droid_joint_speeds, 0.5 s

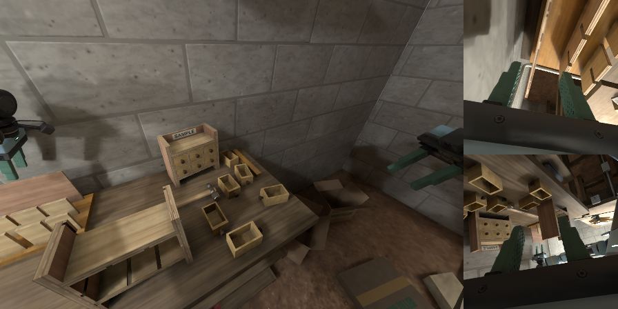R joints 96 69 -45 85 129 -102 -67, 467 -378 1097, -6 74 -66, -100 -8 0, 44. L joints 115 54 -63 44 52 -107 102, 544 662 1028, -9 29 -95, -86 -50 -7, 50. Torso joints 407. Base. Head 1 35. Camera 201 2 1330, 82 2 -57, 3 -100 0

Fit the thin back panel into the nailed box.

[0.00, 0.00, 0.00, 0.00, 0.00, 0.00, 0.00, 0.60, -0.05, 0.01, 0.01, -0.01, 0.00, 0.04, 0.02, 0.55, 0.000, 0.000, 0.000, 0.000, 0.00, 0.00]
